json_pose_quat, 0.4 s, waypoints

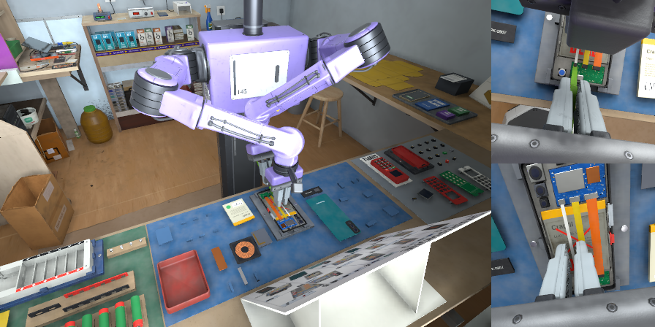R 449 -34 31, 0 0 -100, 13 -99 0, 10. L 370 -44 48, 46 5 -89, 12 -99 0, 10. Base. Camera 955 -294 618, -75 22 -62, 28 96 0
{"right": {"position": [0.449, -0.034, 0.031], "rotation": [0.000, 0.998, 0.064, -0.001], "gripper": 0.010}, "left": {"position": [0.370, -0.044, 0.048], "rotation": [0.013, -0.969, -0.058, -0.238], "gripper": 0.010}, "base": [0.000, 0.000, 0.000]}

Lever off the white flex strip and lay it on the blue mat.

{"right": {"position": [0.449, -0.034, 0.030]}, "left": {"position": [0.373, -0.043, 0.053], "rotation": [0.014, -0.968, -0.059, -0.242], "gripper": 0.000}}
